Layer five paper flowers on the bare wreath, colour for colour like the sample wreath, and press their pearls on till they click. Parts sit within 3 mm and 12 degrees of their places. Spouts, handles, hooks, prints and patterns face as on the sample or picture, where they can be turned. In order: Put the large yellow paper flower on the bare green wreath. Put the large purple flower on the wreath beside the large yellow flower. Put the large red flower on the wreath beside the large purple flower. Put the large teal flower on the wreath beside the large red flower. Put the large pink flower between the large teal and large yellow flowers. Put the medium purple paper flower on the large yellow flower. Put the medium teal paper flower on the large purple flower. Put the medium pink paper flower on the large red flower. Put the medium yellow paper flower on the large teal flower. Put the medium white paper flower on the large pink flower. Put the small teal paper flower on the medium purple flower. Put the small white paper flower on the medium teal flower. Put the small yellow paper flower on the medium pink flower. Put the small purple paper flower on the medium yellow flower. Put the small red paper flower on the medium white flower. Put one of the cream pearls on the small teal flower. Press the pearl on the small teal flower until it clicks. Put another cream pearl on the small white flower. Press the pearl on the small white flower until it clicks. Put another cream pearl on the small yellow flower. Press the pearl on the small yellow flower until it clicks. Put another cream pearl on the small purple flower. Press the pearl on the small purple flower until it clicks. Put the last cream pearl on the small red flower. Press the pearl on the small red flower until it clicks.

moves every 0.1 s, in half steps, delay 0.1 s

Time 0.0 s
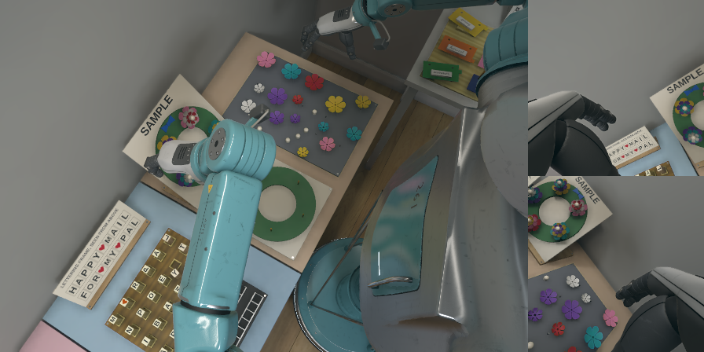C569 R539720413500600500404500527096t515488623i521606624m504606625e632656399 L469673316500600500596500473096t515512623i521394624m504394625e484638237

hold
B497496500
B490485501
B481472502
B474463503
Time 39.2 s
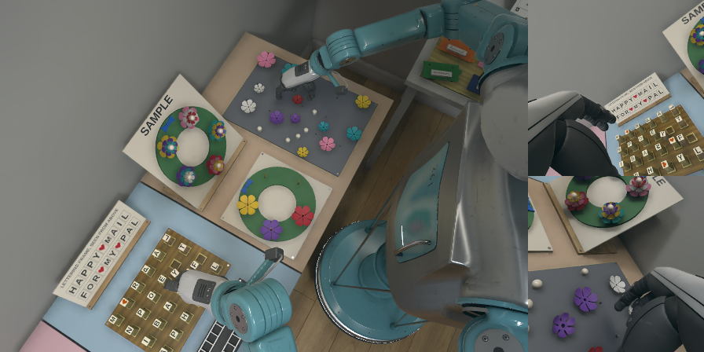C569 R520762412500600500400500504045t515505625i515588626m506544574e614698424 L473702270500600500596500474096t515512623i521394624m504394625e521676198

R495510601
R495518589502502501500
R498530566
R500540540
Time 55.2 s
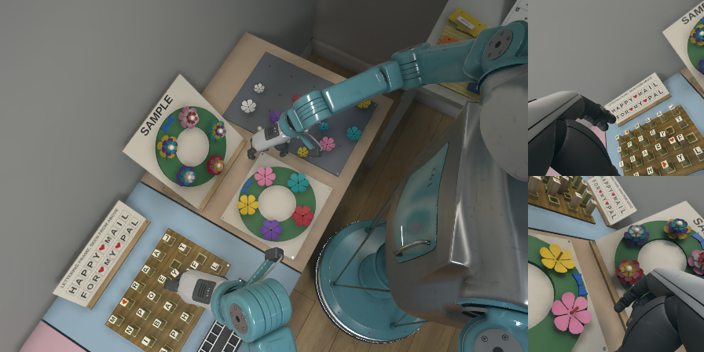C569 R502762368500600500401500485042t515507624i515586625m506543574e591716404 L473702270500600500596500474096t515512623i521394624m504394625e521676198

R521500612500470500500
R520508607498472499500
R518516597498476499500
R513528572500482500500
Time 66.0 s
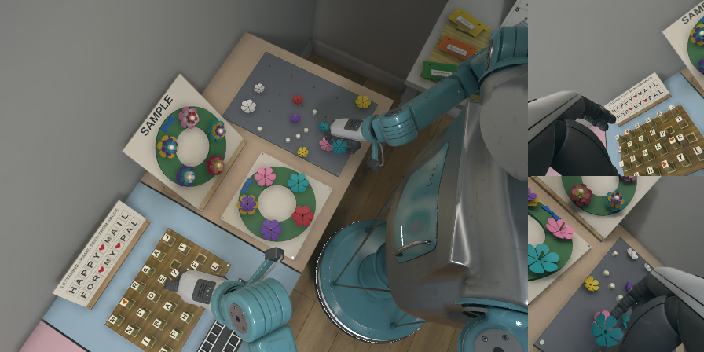C569 R545762364500600500414500551023t515520624i515573625m506543571e625723394 L473702270500600500596500474096t515512623i521394624m504394625e521676198

R430500417500474500500e421534453
R430500417499474502500e422528451
R429498419499474502500e423520454
R430498417498474499500e422514451
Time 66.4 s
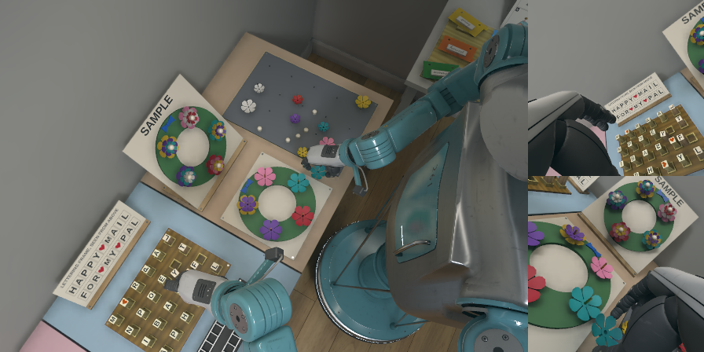C569 R530762346500600501406500534023t515520624i515573625m506543571e608729384 L473702270500600500596500474096t515512623i521394624m504394625e521676198

R428500416498474499500e422506451
R428500416499476502500e424500452
R429500419499476502500
R435500424499476502500
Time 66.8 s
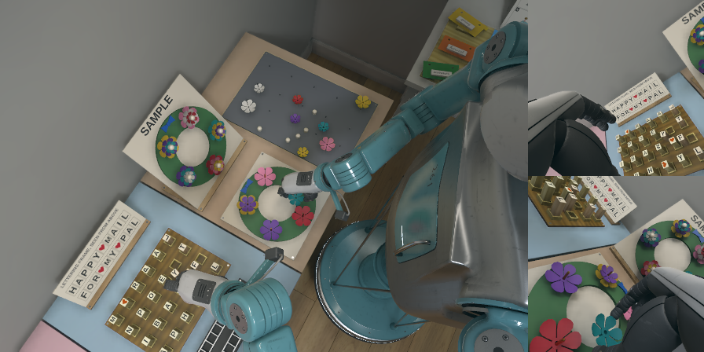C569 R516762331500600501402500519023t515520624i515572625m506543571e596729376 L473702270500600500596500474096t515512623i521394624m504394625e521676198

R441500431498478499500
R451504441498482499500
R460506455499486502500
R476508472499490502500
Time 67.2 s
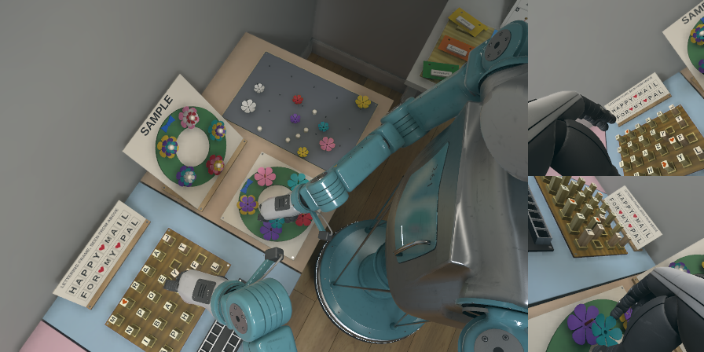C569 R505762317501600500400501504023t515520624i516572625m506543571e582727366 L473702270500600500596500474096t515512623i521394624m504394625e521676198

R487510486
hold
hold
hold
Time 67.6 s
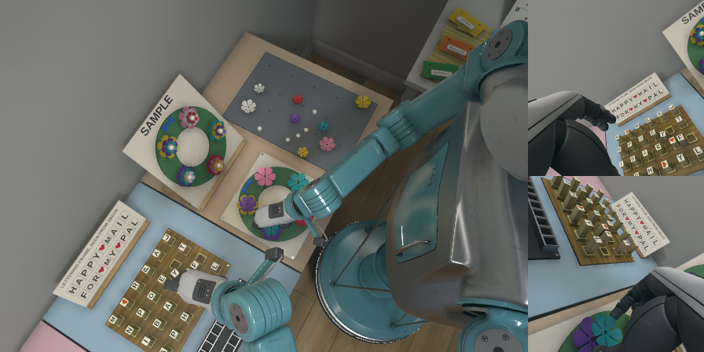C569 R502764315500600500400500501022t515520624i516572625m506543571e579726364 L473702270500600500596500474096t515512623i521394624m504394625e521676198

hold
R500502500
R500504500
R500506500
R502508501
R502510501
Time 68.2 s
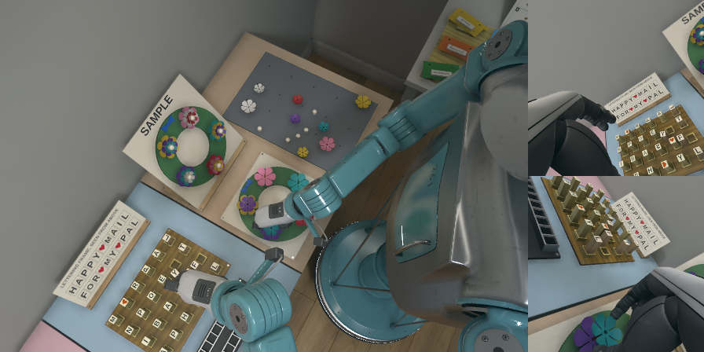C569 R502765315500600500400500501022t515520624i516572625m506543571e580726364 L473702270500600500596500474096t515512623i521394624m504394625e521676198

R500510500
R500512500t501502500
R500514500
R500514500
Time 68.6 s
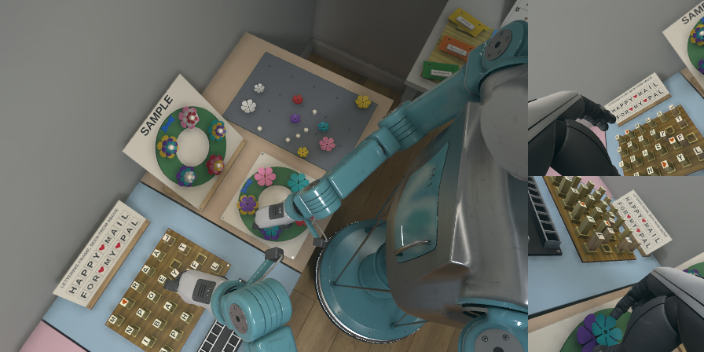C569 R502767315500600500400500501022t515521624i516572625m506543571e580727364 L473702270500600500596500474096t515512623i521394624m504394625e521676198

R500510500i500497500
R500506500
hold
hold
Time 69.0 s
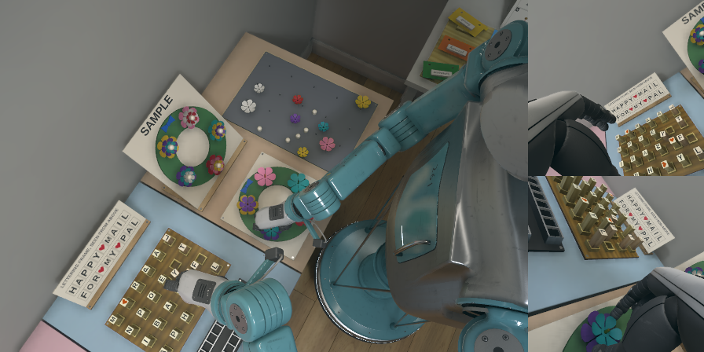C569 R502769315500600500400500501022t516521624i515572626m506543571e581727364 L473702270500600500596500474096t515512623i521394624m504394625e521676198

hold
Rt500501500i500499500
R500502500t500499500i500501500
hold
R500502500t500498500i500502500
